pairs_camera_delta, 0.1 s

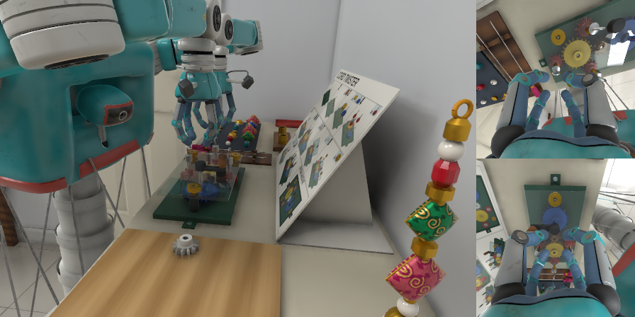R -77 -42 607, -3 94 35, -63 -29 72, 34, tips 0 -24 123, 24 0 123, 0 24 123, -24 0 123. L -59 -87 764, -3 94 34, 31 34 -89, 31, tips 0 22 123, 22 0 123, 0 -22 123, -22 0 123. Base. Camera 314, 3 -94 -34

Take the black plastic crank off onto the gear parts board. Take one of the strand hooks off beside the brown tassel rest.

R: position x=+1 y=+4 z=+0 grip=+1 thumb thumb_x=+0 thumb_y=+0 thumb_z=+0 index index_x=+1 index_y=+0 index_z=+1 middle middle_x=+0 middle_y=+1 middle_z=+1 ring ring_x=+0 ring_y=+0 ring_z=+0 | L: position x=+2 y=+4 z=+0 grip=+1 thumb thumb_x=+0 thumb_y=+0 thumb_z=+0 index index_x=+0 index_y=+0 index_z=+0 middle middle_x=+0 middle_y=+0 middle_z=+0 ring ring_x=+0 ring_y=+0 ring_z=+0 | base forward=+0 left=+0 turn_left=+0.0
